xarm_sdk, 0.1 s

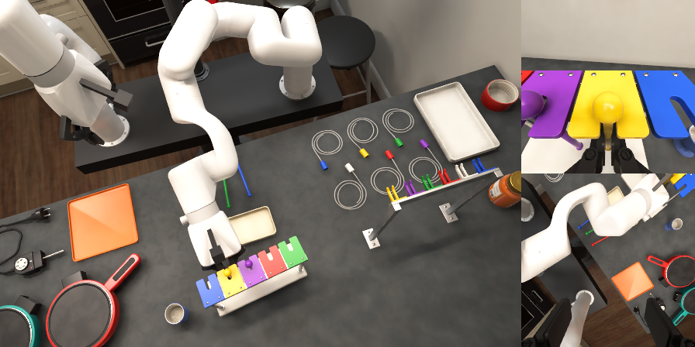R 360 -154 412, 4 10 -99, 86 -50 -2, 89. L 665 -8 123, 85 16 -50, 18 -98 0, 6. Camera 822 96 1015, -40 3 -92, 24 97 -8
right.set_servo_cartesian([360.5, -153.8, 412.3, -179.0, -6.1, 59.7])
right.set_gripper_position(850)
left.set_servo_cartesian([665.4, -8.2, 122.6, -180.0, -60.2, 10.4])
left.set_gripper_position(58)

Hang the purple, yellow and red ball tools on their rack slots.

right.set_servo_cartesian([360.5, -153.8, 412.2, -178.9, -6.1, 59.7])
left.set_gripper_position(308)
